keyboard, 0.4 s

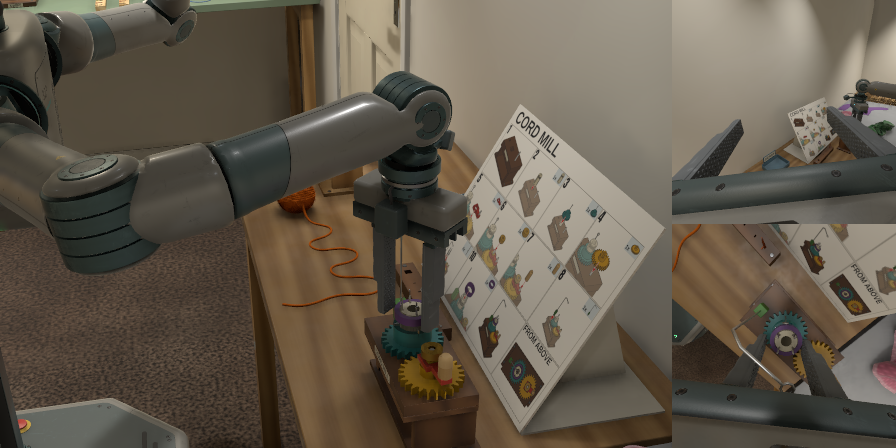R 73 588 908, 0 100 2, 76 1 -64, 54. L -144 257 1592, 81 7 -58, -57 -12 -81, 128. Base. Camera 727, -1 46 89, 100 2 0

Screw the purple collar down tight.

R> d1 q10
